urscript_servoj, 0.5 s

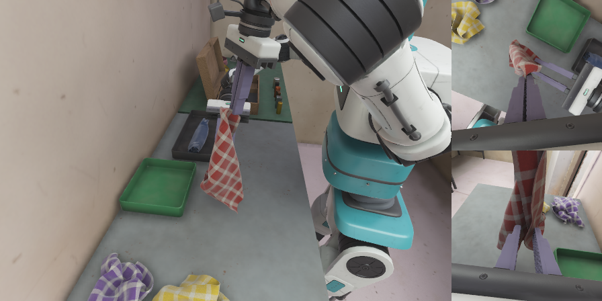R joints 84 27 -97 96 134 -35 -61, 415 126 198, -16 85 -50, 98 18 0, 23. L joints 136 39 -104 113 -59 91 115, 380 151 358, 14 2 -99, 70 -71 8, 2. Torso joints 388. Base. Camera 260 681 624, 21 -78 -58, -96 -28 4
servoj([1.4653, 0.4699, -1.6994, 1.6693, 2.3318, -0.6155, -1.0615]) # right
rq_move(210) # right
servoj([2.3759, 0.6830, -1.8119, 1.9745, -1.0366, 1.5811, 2.0108]) # left
rq_move(251) # left
set_torso([0.388])
set_base([0.000, 0.000, 0.0000])

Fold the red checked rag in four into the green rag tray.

servoj([1.4661, 0.4675, -1.7005, 1.6695, 2.3305, -0.6132, -1.0589]) # right
rq_move(242) # right
rq_move(255) # left
set_base([0.000, 0.000, -0.0006])
